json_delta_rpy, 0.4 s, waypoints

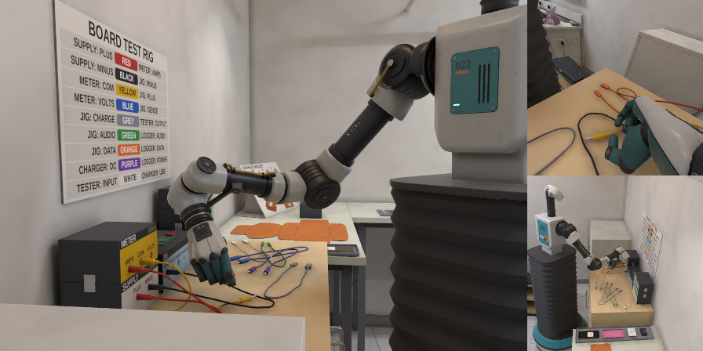R 379 -318 909, -34 18 -92, 45 89 0, 7, tips 17 32 106, 18 63 108, 7 44 74, -10 40 66, -21 39 60. Base. Camera 823 428 1198, -57 -82 -8, -82 57 -1

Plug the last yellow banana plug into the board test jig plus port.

{"arm": {"position": {"x": -3.2, "y": -0.9, "z": -5.6}, "rotation": {"roll": 1.3, "pitch": 2.7, "yaw": 9.0}, "thumb": {"thumb_x": 0.1, "thumb_y": 0.0, "thumb_z": 0.0}, "index": {"index_x": 0.2, "index_y": -0.9, "index_z": -0.2}, "middle": {"middle_x": 0.0, "middle_y": 0.2, "middle_z": 0.1}, "ring": {"ring_x": 0.0, "ring_y": 0.0, "ring_z": -0.1}, "little": {"little_x": 0.5, "little_y": 0.0, "little_z": -0.7}}, "base": {"forward": 0.1, "left": 0.1, "turn_left": 0.0}}
